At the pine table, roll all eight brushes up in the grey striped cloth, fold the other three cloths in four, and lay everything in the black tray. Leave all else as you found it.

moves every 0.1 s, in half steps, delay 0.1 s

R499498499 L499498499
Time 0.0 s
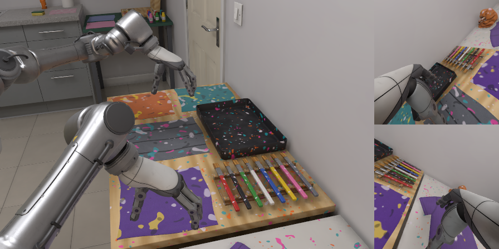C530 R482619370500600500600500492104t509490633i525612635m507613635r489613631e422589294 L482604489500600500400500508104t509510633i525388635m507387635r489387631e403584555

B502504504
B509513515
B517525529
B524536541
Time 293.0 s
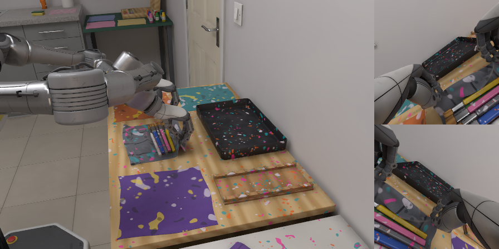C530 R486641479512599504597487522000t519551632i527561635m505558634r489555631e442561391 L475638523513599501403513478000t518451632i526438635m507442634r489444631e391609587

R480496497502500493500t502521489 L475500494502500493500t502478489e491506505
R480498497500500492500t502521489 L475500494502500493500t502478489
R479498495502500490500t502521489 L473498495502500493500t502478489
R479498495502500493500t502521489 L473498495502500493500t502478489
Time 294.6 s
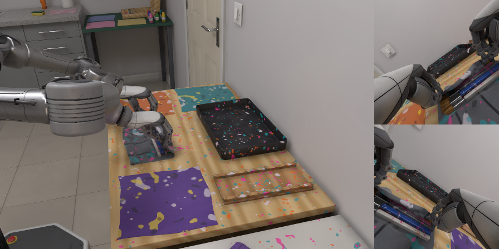C530 R472641476533594509592466521000t519551632i527561635m505558634r489555631e442565387 L457641519534594506408534480000t518451632i526438635m507441634r489444631e381619590

R499496501t502521489 Lt502478489
Rt502521489 L497500500499500499500t502478489
R494500500500500497500t502521489 L493502498500500497500t502478489
R489502497502502496500t502521489 L490504498502500496500t502478489
R483504497502502496500t502521489 L484506498500500494500t502478489
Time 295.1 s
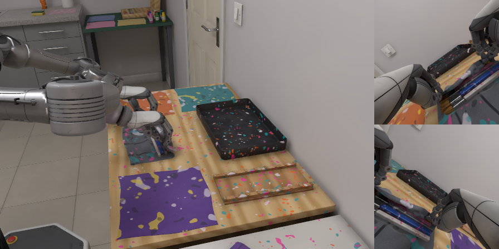C530 R472641476533594509591466521000t519551632i527561635m505558634r489555631e442565387 L457641519534594506408535480000t518451632i526438635m507441634r489444631e380619591

R480504497502500493500t502521489 L480508497500500494500t502478489
R479506498t502521489 L480510497502500496500t502478489
R480508497502500496500t502521489 L482512495502500496500t502478489
R483510497t502521489 L485514495t502478489
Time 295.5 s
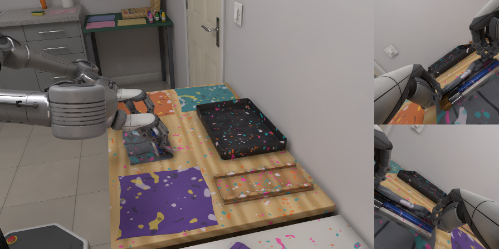C530 R468642475537592510590462520000t519551632i527561635m505558634r489555631e442567388 L454643519538592506410538480000t518451632i526438635m507441634r489444631e378622591

R485510495500502500500t502521489 L487514498t502478489
R486512497499500501500t502521489 L490514498500500503500t502478489e496504501
R486512497499500501500t502521489 L490514498t502478489e499502501
R487510498499500501500t502521489 L492510497t502478489e499502501
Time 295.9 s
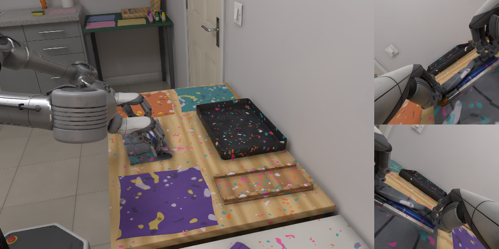C530 R465645475537592510590461520000t519551632i527561635m505558634r489555631e442570388 L452646518538592506410539480000t518451632i526438635m507441634r489444631e376624590

R490508498t502521489 L493506498t502478489
Rt502521489 L497502500t502478489
Rt502521489 Lt502478489
Rt502521489 Lt502478489
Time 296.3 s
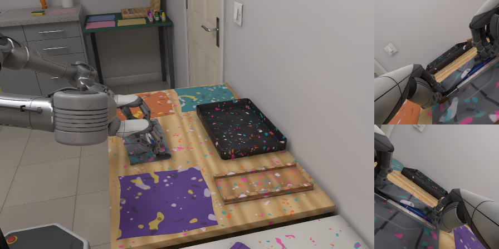C530 R464647474537593510590462520000t519551632i527561635m505558634r489555631e442571389 L451648518538592506410538480000t518451632i526438635m507441634r489444631e376625591

Rt502521489 Lt502478489
Rt502521489 Lt502478489
Rt502521489 Lt502478489
Rt502521489 Lt502478489
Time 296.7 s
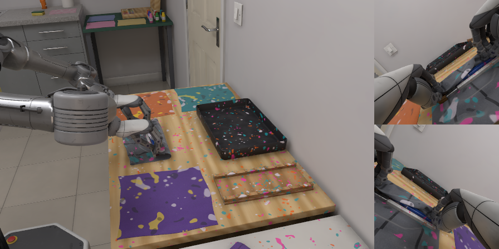C530 R464647474537593510590462520000t519551632i527561635m505558634r489555631e442571389 L451648518538592506410538480000t518451632i526438635m507441634r489444631e375625591

Rt502521489 Lt502478489
Rt502521489 Lt502478489
Rt502521489 Lt502478489
Rt502521489 Lt502478489
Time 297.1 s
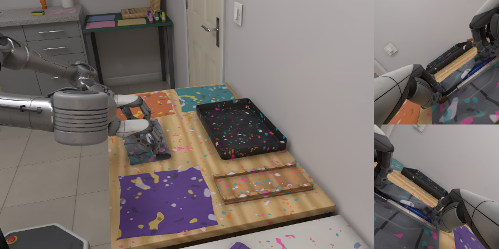C530 R464647474537593510590462520000t519551632i527561635m505558634r489555631e442571389 L451648518538592506410538480000t518451632i526438635m507441634r489444631e375625591

Rt502521489 Lt502478489
Rt502521489 Lt502478489
Rt502521489 Lt502478489
Rt502521489 Lt502478489
Rt502521489 Lt502478489
Rt502521489 Lt502478489
Rt502521489 Lt502478489
Rt502521489 Lt502478489
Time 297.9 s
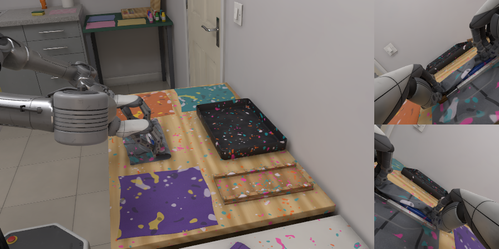C530 R464647474537593510590462520000t519551632i527561635m505558634r489555631e442571389 L451648518538592506410538480000t518451632i526438635m507441634r489444631e375625591

Rt502521489 Lt502478489
Rt502521489 Lt502478489
Rt502521489 Lt502478489
Rt502521489 Lt502478489
Rt502521489 Lt502478489
Rt502521489 Lt502478489
Rt502521489 Lt502478489
Rt502521489 Lt502478489
Rt502521489 Lt502478489
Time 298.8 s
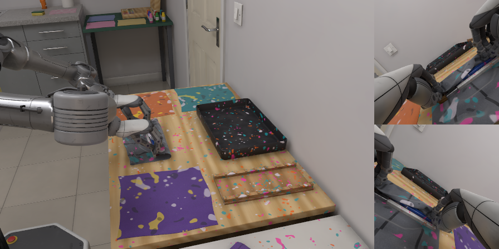C530 R464647474537593510590462520000t519551632i527561635m505558634r489555631e442571389 L451648518538592506410538480000t518451632i526438635m507441634r489444631e375625591

Rt502521489 Lt502478489
Rt502521489 Lt502478489
Rt502521489 Lt502478489
Rt502521489 Lt502478489
Rt502521489 Lt502478489
Rt502521489 Lt502478489
Rt502521489 Lt502478489
Rt502521489 Lt502478489
Rt502521489 Lt502478489
Rt502521489 Lt502478489
Rt502521489 Lt502478489
Rt502521489 Lt502478489
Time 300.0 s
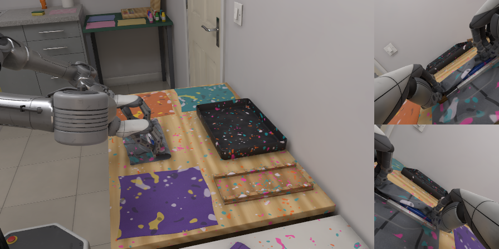C530 R464647474537593510590462520000t519551632i527561635m505558634r489555631e442571389 L451648518538592506410538480000t518451632i526438635m507441634r489444631e375625591

Rt502521489 Lt502478489
Rt502521489 Lt502478489
Rt502521489 Lt502478489
Rt502521489 Lt502478489
Rt502521489 Lt502478489
Rt502521489 Lt502478489
Rt502521489 Lt502478489
Rt502521489 Lt502478489
Rt502521489 Lt502478489
Rt502521489 Lt502478489
Rt501517492i495485494m501496498 Lt502481491i497514494r500499500
R497498500501500501500t500506497i496491497m501498499r500502500 Lt500493497i498509497m500502499r500497500
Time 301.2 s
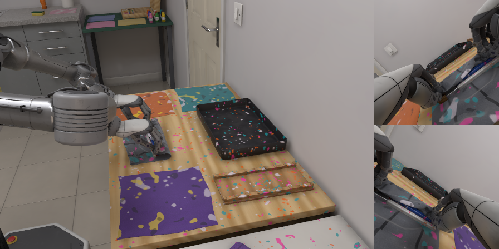C530 R464647474537593510590462520000t519551632i527561635m505558634r489555631e442571389 L451648518538592506410538480000t518451632i526438635m507441634r489444631e375625591

R496498498t498491502i498500500m501504501r500507500 L496498498500500503500t498508502i499500500m500496501r500492500
R496498498500500503500t498489503m500503501r500505500 Lt498509502m500498501r500495500
R494496497t498486503i500501500m500506502r500506500 L496498498500500503500t498513502i499497500m500494501r500494500
R494496497500500503500i500503500m500504501 L496496498t499508501m500497500r500498500
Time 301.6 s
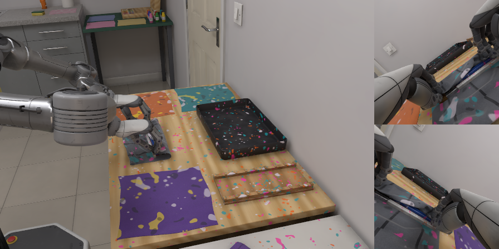C530 R463647474535593510591463520000t518545633i525561635m506560635r489560631e442571388 L450648518536593506409537480001t518456633i525439635m507439635r489438631e376625590

R496496498t499495500i500503500m500504500r500504500 L496496498500500503500i500496500m500496500r500497500
R496496498498498504500i500503500 L496496498498500504500t500502500r500498500
R497494500500498506500m500502500r500503500 L497492500497500506500t500503500i501497500m500496500r500496500
R500490500501500507500t500499500i500502500 L500488500497500506500i500497500r500496500
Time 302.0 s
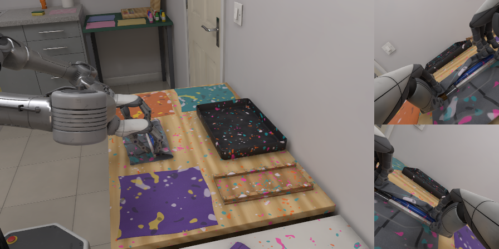C530 R462647474533594510592466520013t516536634i525564635m506565635r489565631e442570388 L450648518534594506408535480013t516464634i524434635m507435635r489435631e376624590

R501484501500500508500t500497500i500503500m500503500r500503500 L501484499497500508500t499503500i500497500m500497500r500496500
R503480503498498513500i500503500r500503500 L504482499495500513500
R503478503500498514500t500497500i500503500m500503500r500503500 L504480499494500514500t499504500i500497500m500497500r500497500
R503480503501500516500 L506478500493500513500
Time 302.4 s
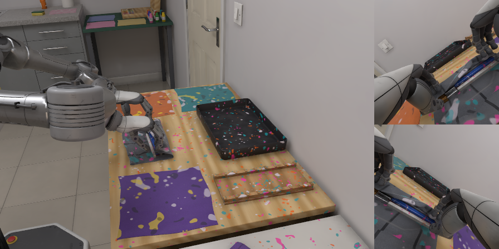C530 R463644474527596509594472521018t516534634i525567635m506567635r489568631e442566386 L450645517528596503406528479020t516467634i525431635m507431635r489431631e378622590

R506482506501500516500t500497500i500503500m500503500r500503500 L507478499493502513500t499503500i500497500m500496500r500497500
R507484507502498517500 L511482500493502515500
R508486506502498517500t500497500i500503500m500503500r500503500 L514484500493500515500t500503500i500497500m500497500r500496500e515476505
R510488504503500514500t499495500i500505500m500505500r500505500 L513486499493500513500t499506500i500494500m500494500r500494500
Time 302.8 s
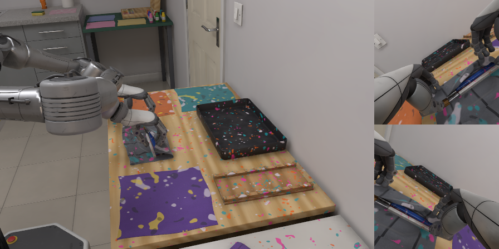C530 R464641475515598510596483522024t515531634i525571635m506571635r489571631e441562384 L452641517518598497404517478026t515471634i525428635m507428635r489428631e381619591

R506492503503500509500t499493500i500507500m500508500r500507500 L507490499t499506500i500494500r500494500
Rt499494500i500506500m500506500r500506500
R499496501 L497498500500500500500
L497498500
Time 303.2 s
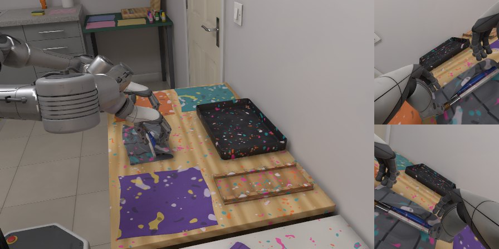C530 R465639476508599511597490522037t514524634i525577635m506578635r488578631e440560383 L454640517512599494403510478038t514476634i525422635m507422635r489421631e383616591

hold
R503500500500500503500 L504498499499500501500
R510500504501500507500 L510498499496500504500
R520500509504500510500e501498504 L517498498491502508500
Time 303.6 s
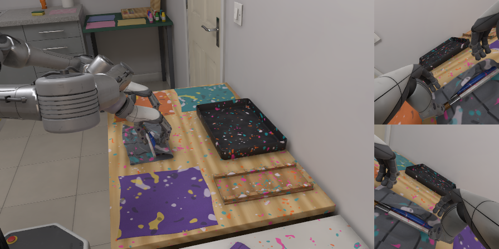C530 R465639476507599511597490522039t514523634i525578635m506578635r488579631e440560383 L454640517511599494403510478039t514477634i525422635m507422635r489421631e383616591

R527500513504498513500 L524498496488502511500
R527502513504498516500 L526498498488500511500
R522502509504500516500 L523498498491500511500
R514506506501500513500 L516502499494500511500
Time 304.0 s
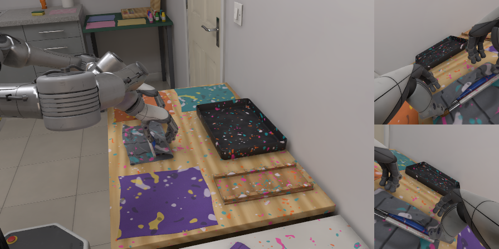C530 R470640479498599513597499522039t514523634i525578635m506578635r488579631e441560384 L458640516504599486402501478039t514477634i525422635m507422635r489421631e385614590

R506514503500500511500 L507508499496500510500
R500520500498500510500 L500514500497500508500
R497520500500500508500 L499516501497500508500
R494514500498500507500 L497510500498500507500
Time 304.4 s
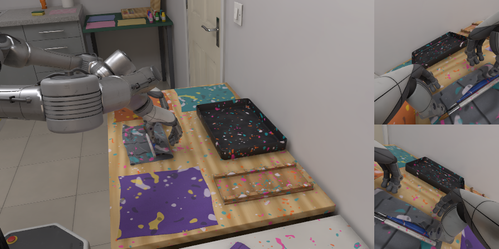C530 R472643480489598513597508522039t514523634i525578635m506578635r488579631e441562385 L461642516496598483403492478039t514477634i525422635m507422635r489421631e386614589

R490506498 L493502498500500506500
R486496497498500504500 L486498497500500503500
R480492494 L480496497500500503500
R476492495500500503500 L477498497500500503500
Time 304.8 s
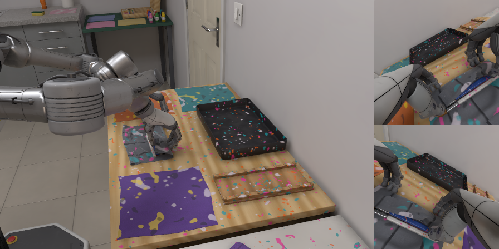C530 R470645480485598512597513522039t514523634i525578635m506578635r488579631e441563386 L459643516492598482403488479039t514477634i525422635m507422635r489421631e386614589

R475494494 L476498495500500503500
R476496495 L476498495
R476498495499500501500 L478498494
R476498495 L478498494
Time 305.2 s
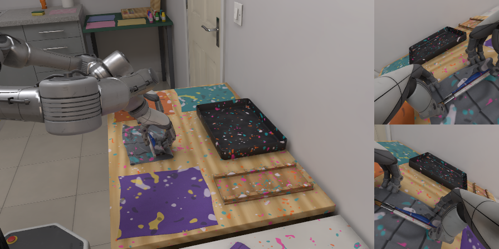C530 R465644479483598512597514522039t514523634i525578635m506578635r488579631e441562384 L455643515490598482403486478039t514477634i525422635m507422635r489421631e385615589

R475496494 L476500495
R475496494 L476500495e496500507
R473498495 L476500495
R472500497 L475500494
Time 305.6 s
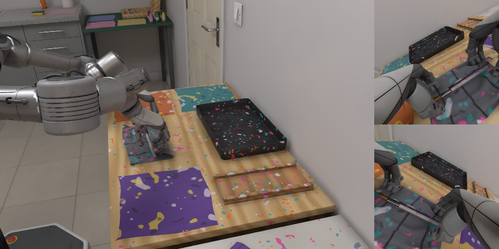C530 R461643477483598512597514522039t514523634i525578635m506578635r488579631e440561383 L450643514490598482403486478039t514477634i525422635m507422635r489421631e384616590

R469502494 L473502495
R466504494 L470504495
R466506494 L470506495
R469506494 L473506495
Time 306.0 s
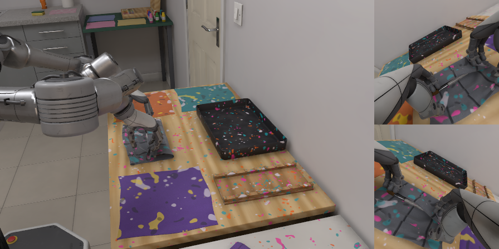C530 R454644476483598512597514522039t514523634i525578635m506578635r488579631e440562382 L444644512490598482403486478039t514477634i525422635m507422635r489421631e382618591

R476506495 L479504495
R486502497 L487502495
hold
hold
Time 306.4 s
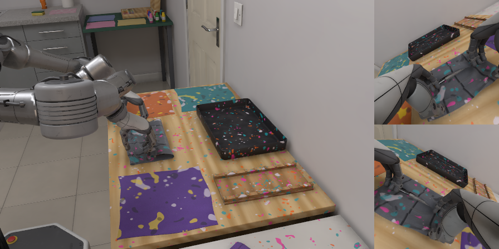C530 R450645475483598512597514522039t514523634i525578635m506578635r488579631e440562381 L441645512490598482403486478039t514477634i525422635m507422635r489421631e381619591

L500496500
L504488496
L510480490497500500500
R497500497 L519476488
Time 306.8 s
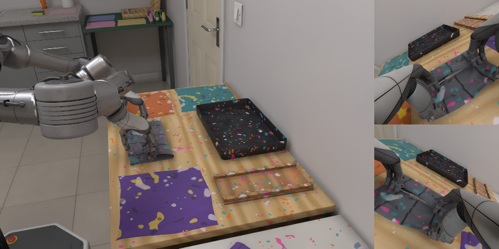C530 R450645475483598512597514522039t514523634i525578635m506578635r488579631e440562381 L441645511490598482403486479039t514477634i525422635m507422635r489421631e381618591

L523478489497500500500
R499500496 L528486495
L532494502
R499498496503500500500 L538498508
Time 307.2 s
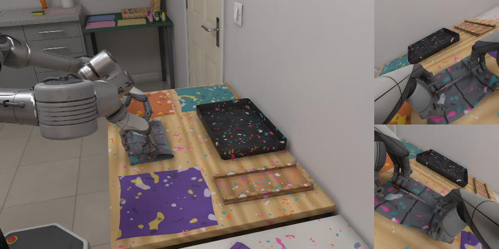C530 R450646475483598512596514522039t514523634i525578635m506578635r488579631e440562381 L446641509490597480403486479039t514477634i525422635m507422635r489421631e385616588

R499498496e497496494 L539498509
R499500496 L532498508
R497500497 L524500508
R497500497 L515508505
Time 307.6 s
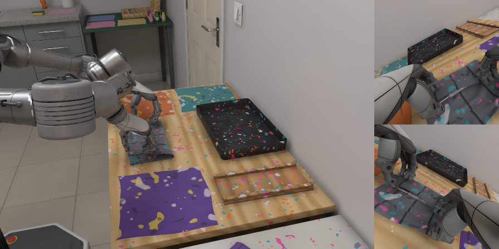C530 R450646474483598513596514522039t514523634i525578635m506578635r488579631e439562380 L454641511490597480403485479039t514477634i525422635m507422635r489421631e387615587

R499498496 L507514502
R497498494 L500516500
R497500494501502499500 L499514499e497502500
L496508498
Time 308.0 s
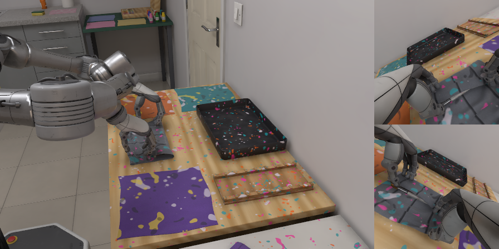C530 R450646473483598513596514522039t514523634i525578635m506578635r488579631e439562379 L457643512490597480403485479039t514477634i525422635m507422635r489421631e387616587

R499500499 L490500498
R499500499 L480498497
R497500497 L476498495
L475498497
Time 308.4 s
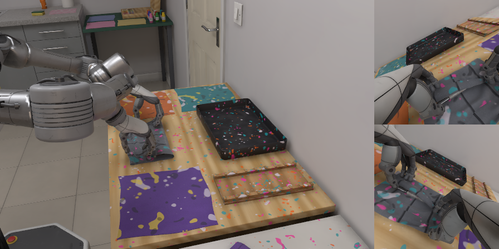C530 R450646472483598514597514521039t514523634i525578635m506578635r488579631e439562378 L455644511490597480403486479039t514477634i525422635m507422635r489421631e386616587

R497498497501500501500 L475498497
R499500499 L476500495
R497500500 L479500495
R496500501 L482500495
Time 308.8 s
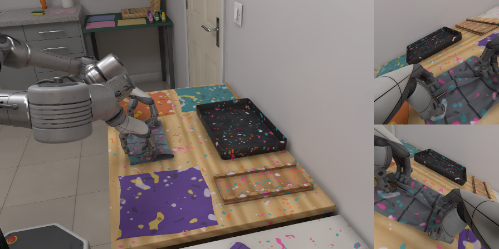C530 R450646472482597514597514521039t514523634i525578635m506578635r488579631e438562378 L450644510490597480403486479039t514477634i525422635m507422635r489421631e385617588

R494502500 L480500497
L480502497
R496502498 L480502497
R494502500 L482504495
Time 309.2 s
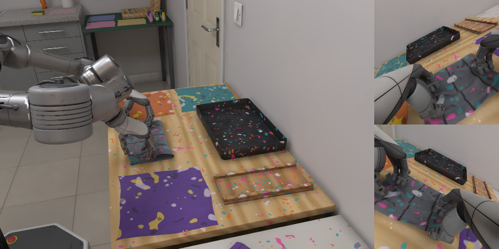C530 R449647472482597514597514521039t514523634i525578635m506578635r488579631e438563378 L446645509490597480403486479039t514477634i525422635m507422635r489421631e383618588

R494502500 L480506497
R496500498 L479506495
R496500498 L479506495
L483506497
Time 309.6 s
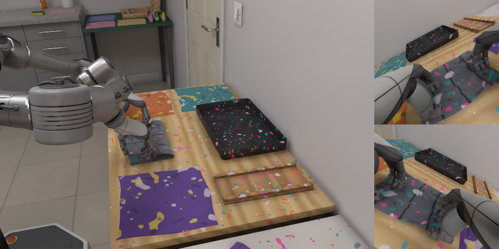C530 R449648472482597514597514521039t514523634i525578635m506578635r488579631e438563378 L442646509490597480403486479039t514477634i525422635m507422635r489421631e382620589

R497500500 L489506497
hold
hold
hold
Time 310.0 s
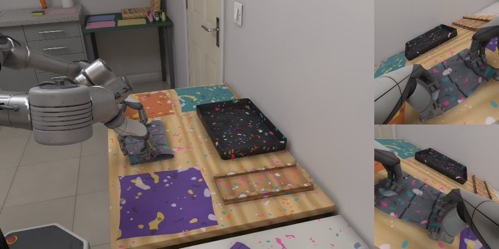C530 R448648472482597514597514521039t514523634i525578635m506578635r488579631e438563378 L440648508490597480403486479039t514477634i525422635m507422635r489421631e381621588

R494498500497500497500i500499500m500499500r500499500 L493496504501500499500t500499500i500501500m500501500r500501500
R493498498496500496500t500501500 L487496507504500499500t500498500r500502500
R489496497494498494500 L480498511507500496500t500496499
R483496497493498490500t500502500i500498500m500498500r500498500 L477498511509500495500t501492499i500502500m500501500r500502500
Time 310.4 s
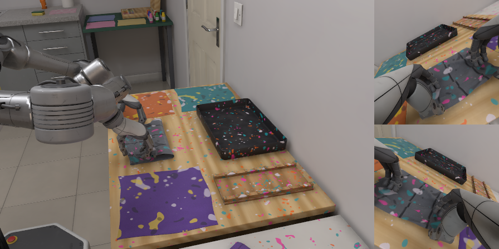C530 R448648471484598512597513521038t514523634i525578635m506578635r488578631e439563378 L439647509491598482403487478037t514476634i525422635m507422635r489422631e380621589

R483496497492498489500t500505499m500499500 L476496512511500495500t500499500m500502500
R484498498492500489500t500502500m500499500 L476496512513500493500t500498500m500501500r500502500
R486500497490500487500m500499500 L477498511514500492500t500502500
R486500497492500486500m500499500r500499500 L479502507513502490500t500501500r500502500
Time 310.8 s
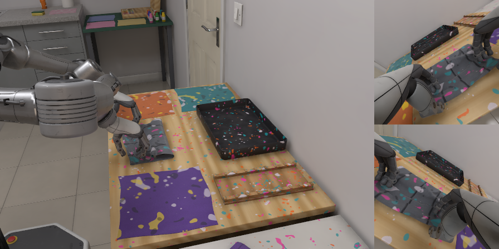C530 R445648470492599507597506521033t515527634i525576635m506576635r489577631e440562382 L434647512496599490403494478032t515472634i525424635m507424635r489424631e379621590

R487502498492500486500i500499500 L482502504513502490500t500497500i500502500m500501500
R490504498495500489500 L484504504510500493500t500501500i500500501e501498501
R492506500496500493500 L489508503506500494500t499500500i500500501m500501500
R496510498 L494512503t500494499i500504499m500502500
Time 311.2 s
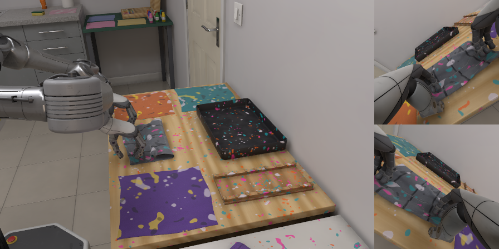C530 R444648470502600502598498522033t515526634i525575635m506576635r489576631e441563386 L431648513502600498402501478031t515472634i525425636m507425635r489426631e379621590

R497512500 L497512500t500500501i500502499m500501500
R497510500 L497510500t500499500i500503499
Lt499504501i500499501
R499500499
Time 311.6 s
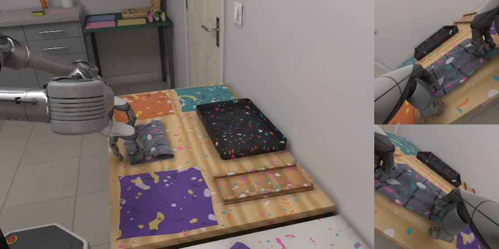C530 R443651470502600502598498521033t515526634i525575635m506576635r489576631e442565388 L431651514502600499402502478028t515471634i525427635m507426635r489426631e378622590

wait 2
Rt500502500i500498500m500498500r500498500 Lt500498500i500502500m500501501r500502500
R497498500t500504499m500499500r500495500 Lm500502501
Rt501509498i500496499m500498499r500494500 Lt501497500i500503500m500501500
Rt500502500i500498500m500498500r500498500 Lm500501499r500503500
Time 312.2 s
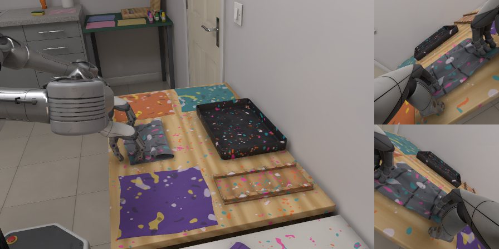C530 R443651470502600502598498521030t515528634i525574635m506574635r489574631e442565388 L431651514503600499402502478028t515471635i525428636m507427636r489427631e378623591

R496500498t500503500i500498500m500499500r500498500 Lm500502500r500502500
Rt500508498i500495499m500497499r500498500 Lm500502500r500501500
Rt500499500i500500501m500499500r500501500
Rt500501500i500499500m500499500r500499500 Lt500498500i500502500m500502500r500501500
